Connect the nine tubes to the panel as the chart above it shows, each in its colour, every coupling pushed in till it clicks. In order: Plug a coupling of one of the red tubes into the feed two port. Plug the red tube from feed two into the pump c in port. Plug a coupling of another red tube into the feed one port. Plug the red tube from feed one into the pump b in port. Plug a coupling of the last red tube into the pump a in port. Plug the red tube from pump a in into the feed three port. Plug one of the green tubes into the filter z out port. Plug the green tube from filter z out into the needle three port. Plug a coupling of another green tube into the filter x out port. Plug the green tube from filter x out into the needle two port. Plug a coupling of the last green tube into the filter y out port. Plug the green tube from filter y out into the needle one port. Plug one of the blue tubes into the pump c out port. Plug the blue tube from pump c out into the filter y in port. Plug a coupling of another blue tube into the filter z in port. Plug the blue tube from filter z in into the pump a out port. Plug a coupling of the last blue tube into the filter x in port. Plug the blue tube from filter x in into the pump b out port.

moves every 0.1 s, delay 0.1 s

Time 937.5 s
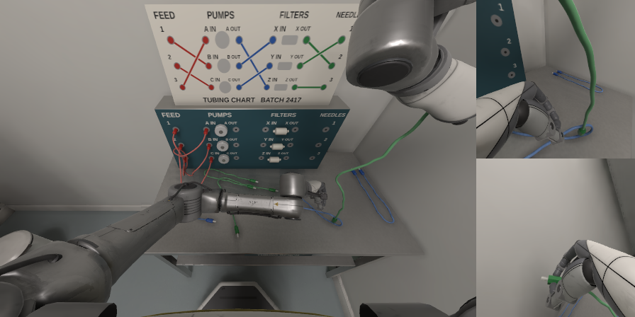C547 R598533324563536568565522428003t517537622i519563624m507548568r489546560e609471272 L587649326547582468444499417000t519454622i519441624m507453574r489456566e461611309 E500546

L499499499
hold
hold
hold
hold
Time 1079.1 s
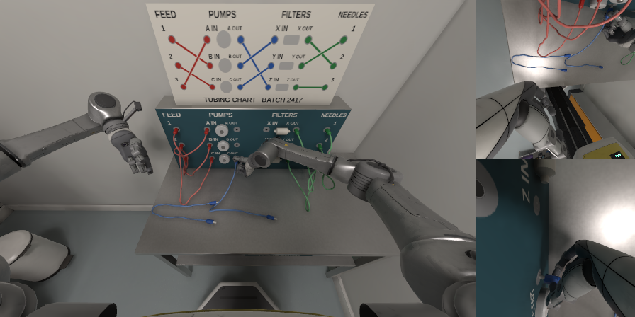C547 R496650385422530555526595485002t518537622i521563624m507549568r489547560e598593315 L433589325565499424499400500017t516473622i517426623m507453580r489456572e361563285 E500546

R504498510t503515495i501485492
R503498511t504517493i502482490
R503498512t502519492i503480488
R502499509t502522491i505478487
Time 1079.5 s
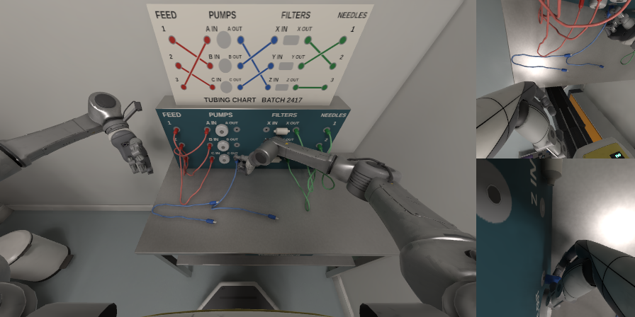C546 R497650388422530555526595485002t518538622i518563624m507549568r489547560e597593316 L433589326565499424499400500017t516473622i517426623m507453580r489456572e361563286 E500546

R501499503t502524490i505476485
R502499498t503525490i506475484
R502499493t503525489
R502499493t503525489
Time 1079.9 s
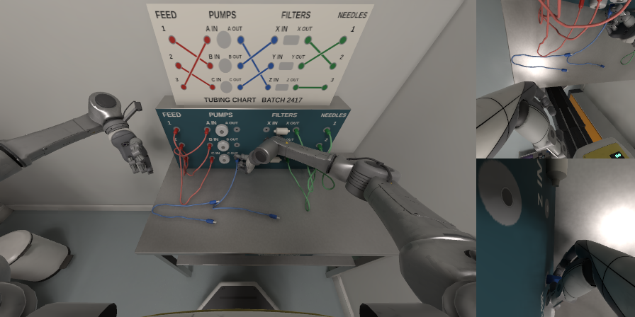C547 R498650389422530555526595485002t518538621i519563624m507549568r489547560e597593316 L433589326565499424499400500017t516473622i517426623m507453580r489456572e361563286 E500546

R501499493t503525489
Rt503525489
Rt503525489
Rt503525489
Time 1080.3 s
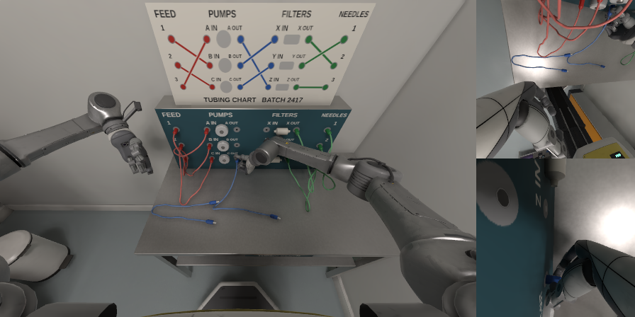C547 R498649388422530555526595485002t518538622i519563624m507549568r489547560e597593315 L433589325565499424499400500017t516473622i517426623m507453580r489456572e361562284 E500546

R501499496t503525489
R501499499t503525489
R501499502t503525489
R501499505t503525489
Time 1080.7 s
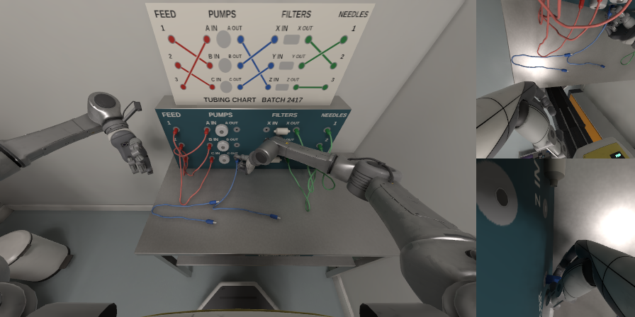C547 R497649388422530555526595485002t518538621i519563624m507549568r489547560e597593315 L433589325565499424499400500017t516473622i517426623m507453580r489456572e361562285 E500546

R501499508t502519493i504480489m500500499
Rt502520493i504479488
Rt502522491i505477486
R501499501t503525490i505475484
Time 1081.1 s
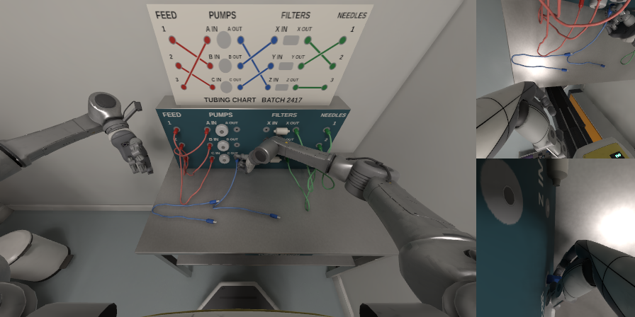C546 R497650390422530555526595485002t518538621i519563624m507549567r489547560e596593317 L433589326565499424499400500017t516473622i517426623m507453580r489456572e361563286 E500546

R501499498t503525490m500500501
Rt503525489
Rt503525489
Rt502525489
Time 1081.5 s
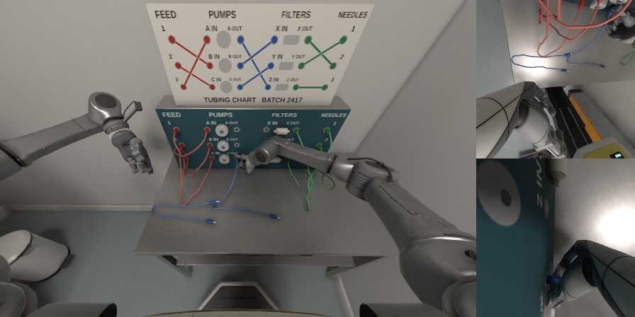C547 R497650389422530555526595485002t518538621i519563624m507549568r489547560e597593316 L433589326565499424499400500017t516473622i517426623m507453580r489456572e361563285 E500546

R501499499t502525489
Rt502524490i505476485r500499500 L503500498501500500500
Rt501515494i503484490m500499503r500498503 L507505493504500498500
Rt499500499i500500497m500498508r500497507 L514511487509499496500
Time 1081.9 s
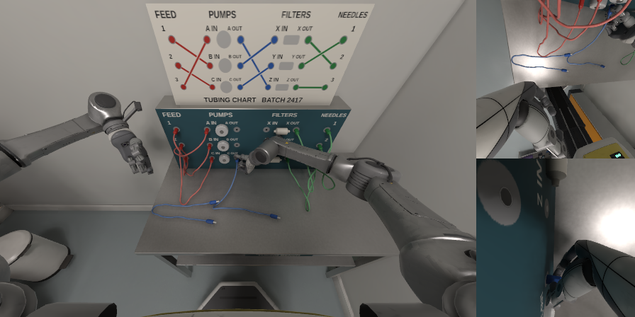C547 R497650389422530555526595485002t518538621i519563624m507549568r489547560e597593316 L433589325565500424499400500017t516473622i517426623m507453580r489456572e361563285 E500546

Rt498491501i499510500m500499507 L524520478516498492500
Rt498490501i499511500r500499507 L533528471521498488500
Rt498490501i499510501m500500502r500499508 L539532469525498487500
R501499498t499496500i499503500m500500505r500500507 L542533472528499487500
